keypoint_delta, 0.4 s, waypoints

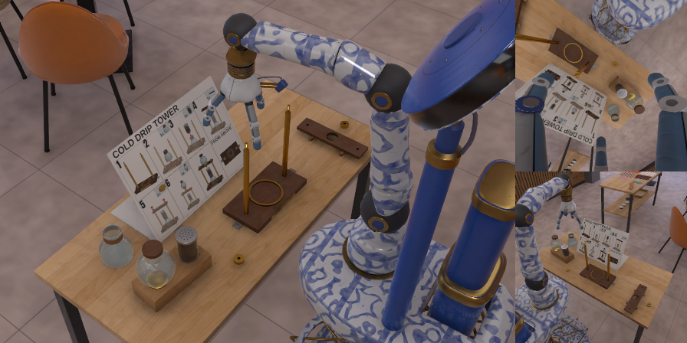R -24 1006 1144, 0 100 0, -55 0 -84, 142, tips 0 -82 147, 71 41 147, -71 41 147. Base. Camera 1435, 1 71 70, 100 -1 0

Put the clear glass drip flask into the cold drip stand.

R501500500 B517580499
